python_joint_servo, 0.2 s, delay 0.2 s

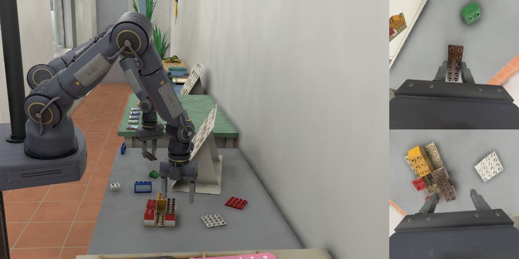R joints 28 41 3 108 -43 30 -38, 411 -353 91, 0 0 -100, 77 -64 0, 78. L joints -2 60 5 99 -48 33 -34, 467 121 58, 0 0 -100, -99 -13 0, 31. Torso joints 589. Base. Camera 16 -1290 619, 41 87 -29, 91 -41 4
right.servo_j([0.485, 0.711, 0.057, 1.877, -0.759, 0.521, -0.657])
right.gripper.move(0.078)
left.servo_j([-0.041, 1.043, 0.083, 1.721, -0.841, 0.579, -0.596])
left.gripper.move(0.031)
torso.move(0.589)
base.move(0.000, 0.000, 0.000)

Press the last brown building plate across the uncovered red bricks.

right.servo_j([0.502, 0.715, 0.035, 1.778, -0.636, 0.576, -0.519])
left.servo_j([-0.249, 1.111, 0.119, 1.699, -0.834, 0.616, -0.498])
left.gripper.move(0.000)
